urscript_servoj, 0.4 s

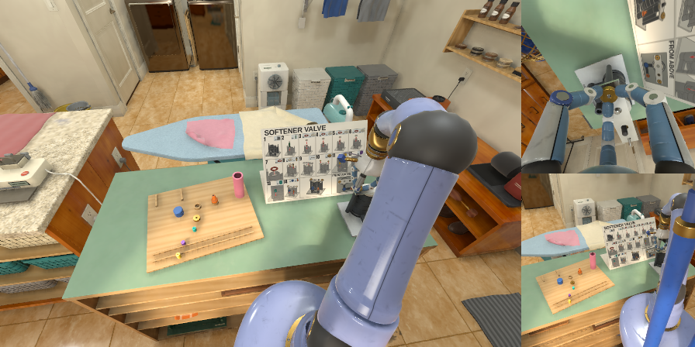R joints 36 31 5 92 -3 58 19, 475 -264 161, -1 0 -100, 65 -76 -1, 19, tips 0 -17 145, 17 10 145, -14 8 144. Torso joints 574. Base. Camera 19 140 750, 69 -9 -72, -13 -99 0
servoj([0.6253, 0.5336, 0.0814, 1.6072, -0.0505, 1.0133, 0.3337])
rq_move(221)
set_thumb([0.000, -0.017, 0.145])
set_index([0.017, 0.010, 0.145])
set_middle([-0.014, 0.008, 0.144])
set_torso([0.574])
set_base([0.000, 0.000, 0.0000])

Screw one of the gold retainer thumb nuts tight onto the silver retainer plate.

servoj([0.5498, 0.5365, -0.0192, 1.6018, 0.0063, 1.0128, 0.7152])
rq_move(229)
set_thumb([0.000, 0.008, 0.129])
set_index([-0.015, -0.009, 0.119])
set_middle([0.017, -0.010, 0.120])
